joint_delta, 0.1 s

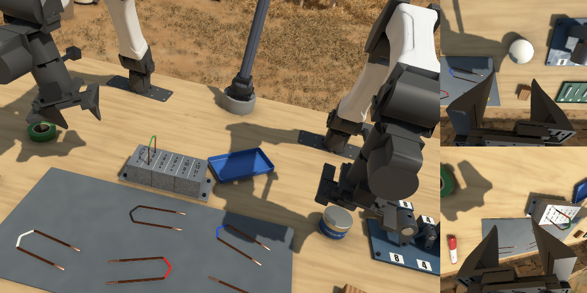R joints 1 23 79 77 70 -28, 398 -257 112, 0 34 -94, -48 82 30, 68. L joints 1 22 80 76 89 -5, 395 297 112, 4 -1 -100, 10 100 -1, 75. Camera 887 137 562, -76 -14 -63, -30 94 14

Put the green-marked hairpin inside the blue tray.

R502493516491455435500
